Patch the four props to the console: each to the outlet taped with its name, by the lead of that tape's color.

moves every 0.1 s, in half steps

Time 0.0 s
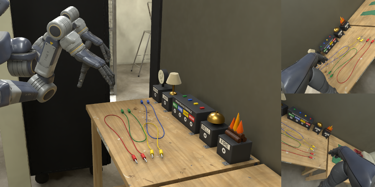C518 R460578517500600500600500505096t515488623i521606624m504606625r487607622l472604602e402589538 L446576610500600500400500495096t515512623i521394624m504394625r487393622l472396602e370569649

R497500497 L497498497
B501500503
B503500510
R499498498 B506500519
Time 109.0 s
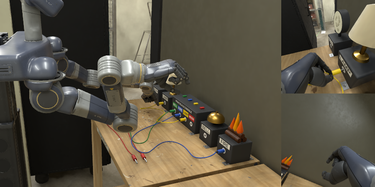C518 R534565477570570515568428515015t515526624i515568625m506544574r490540566l479539560e488607508 L525651662547586520539500408000t515464625i517448626m506457573r490459565l479461559e435610642

L504498499t501490497i502510497m500500497l501500497
L510498498t501488496i502511496m500500497r500500497l501500497
L514496499t501487496i502513495m500500497
L520496501t502486496i502515495m500500497r500500497l500500498
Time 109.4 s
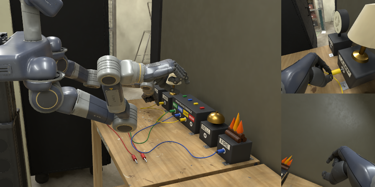C518 R534565477570570515568428515015t515526624i515568625m506544574r490540566l479539560e488607508 L526651662546586520539500408000t514463624i517446626m506457569r490460561l479461556e436610642

L523496504t502485496i502517494m500500497r500500497l500500498
L525496503t502484495i502518493m500500497l500500498
L529496503i502519493m500500497r500499497l500499498
L526498505m500500497l500499498
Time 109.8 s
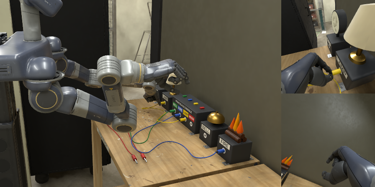C518 R534565477570570515568428515015t515526624i515568625m506544574r490540566l479539560e488607508 L528651664546587520540500408000t514463625i518447626m506457565r491459558l479460553e439609640

L520496501m500499498
Lt503483494m500499498r499499498l500499499
hold
hold
L510498498m500499499r500498499l500499499
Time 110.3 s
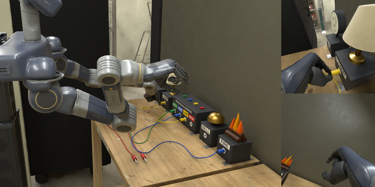C518 R534565477570570515568428515015t515526624i515568625m506544574r490540566l479539560e488607508 L529650664546587520540500408000t513463625i516447626m506456563r490458556l478459552e440608640

L503498497
L499500496
L496500495
L496498495
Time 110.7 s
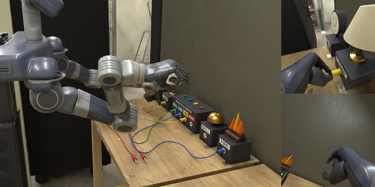C518 R534565477570570515568428515015t515526624i515568625m506544574r490540566l479539560e488607508 L528651664547586520539500408000t514463625i517447626m506455562r490457556l478458551e438609641

hold
hold
Le502506495
Le502526482
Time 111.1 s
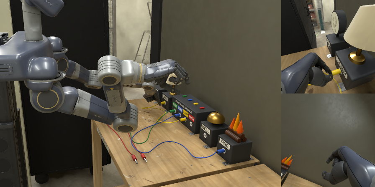C518 R534565477570570515568428515015t515526624i515568625m506544574r490540566l479539560e488607508 L528650664547586520539500408000t514463625i517448626m506455562r490457556l478458551e438610641

Le501542470
Le501546465
Lt502484495i503517494e502544462
Le506540461
